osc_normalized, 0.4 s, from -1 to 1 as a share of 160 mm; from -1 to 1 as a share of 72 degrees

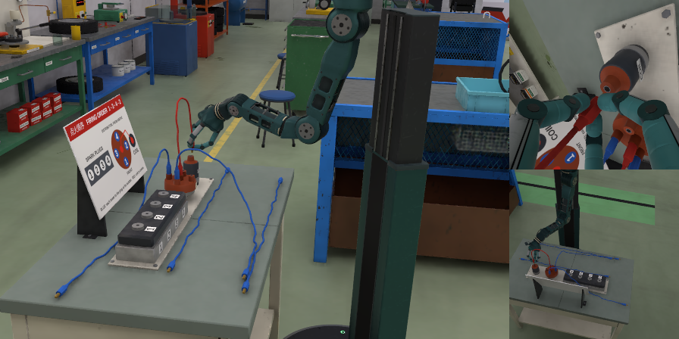R 481 -351 1009, 53 -22 -82, -19 91 -37, 12, tips 0 -14 151, 12 7 151, -14 8 152. Base. Camera 798 1685 1659, -24 -91 -34, -97 25 3

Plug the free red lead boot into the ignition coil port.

[0.019, -0.010, -0.022, -0.006, 0.014, 0.000, 1.00, 0.000, 0.000, 0.000, 0.000, 0.000, 0.000, 0.000, -0.006, 0.001, 0.000, 0.000, 0.000]
